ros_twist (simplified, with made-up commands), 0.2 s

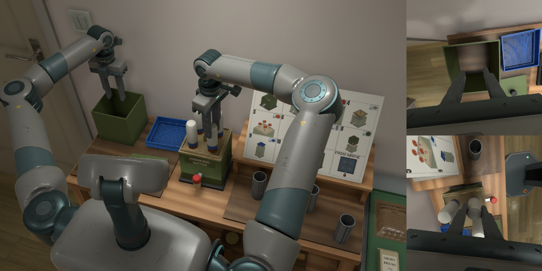R 585 32 256, -1 -1 -100, -96 27 1, 35. L 696 467 198, 0 0 -100, 6 -100 0, 46. Base. Camera -257 -295 1175, 64 27 -72, 35 -94 -4

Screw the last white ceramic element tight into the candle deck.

right_twist: {linear: {x: -0.002, y: 0.001, z: -0.001}, angular: {x: -0.04, y: -0.03, z: -2.00}}
right_gripper: {position: 0.029}
left_twist: {linear: {x: 0.000, y: 0.000, z: 0.000}, angular: {x: 0.00, y: 0.00, z: 0.00}}
left_gripper: {position: 0.046}
cmd_vel: {linear: {x: 0.000, y: 0.000}, angular: {z: 0.00}}
